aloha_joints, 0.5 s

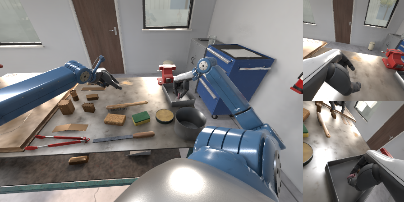R joints -30 52 60 113 73 -86 -11, 441 -738 38, 0 0 -100, 100 0 0, 1, tips 23 50 176, 23 81 178, 9 64 89, -15 60 80, -31 59 73. L joints 90 -4 -89 71 74 -39 75, 731 -441 140, -25 -61 -75, -93 37 0, 31, tips 21 -30 177, 22 -103 178, 9 -61 105, -14 -57 94, -30 -56 85. Torso joints 311. Camera 113 -70 538, 52 -59 -61, -75 -66 0
[1.566, -0.076, -1.553, 1.241, 1.284, -0.684, 1.312, 0.23, 0.021, -0.030, 0.177, 0.022, -0.103, 0.178, 0.009, -0.061, 0.105, -0.014, -0.057, 0.094, -0.030, -0.056, 0.085, -0.517, 0.908, 1.053, 1.966, 1.272, -1.495, -0.192, 0.01, 0.023, 0.050, 0.176, 0.023, 0.081, 0.178, 0.009, 0.064, 0.089, -0.015, 0.060, 0.080, -0.031, 0.059, 0.073, 0.311]

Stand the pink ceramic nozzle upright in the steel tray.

[1.567, -0.076, -1.553, 1.242, 1.284, -0.684, 1.313, 0.23, 0.021, -0.030, 0.177, 0.021, -0.103, 0.178, 0.009, -0.061, 0.105, -0.014, -0.057, 0.094, -0.030, -0.056, 0.084, -0.517, 0.906, 1.051, 1.965, 1.270, -1.492, -0.193, 0.06, 0.022, 0.044, 0.176, 0.022, 0.088, 0.178, 0.009, 0.063, 0.091, -0.015, 0.060, 0.081, -0.030, 0.058, 0.074, 0.311]
